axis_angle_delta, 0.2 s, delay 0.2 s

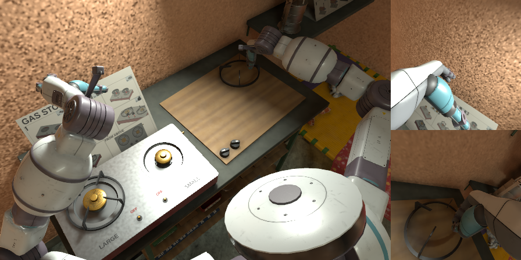R 890 -457 89, 0 0 -100, 88 -47 0, 0, tips 21 50 152, 28 68 154, 6 67 153. L 738 279 412, 70 -38 -61, -55 -83 -11, 119, tips 21 13 152, 30 -130 154, 6 -130 154. Camera 64 254 1013, 52 -27 -81, -44 -90 2

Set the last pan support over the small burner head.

right position: -4.0 8.6 3.7; rotation: 0.08 -0.05 1.00 10.7; thumb: 0.6 3.5 -1.8; index: 0.2 -2.4 -1.2; middle: 0.1 -1.0 -0.5
left position: -0.1 0.1 0.0
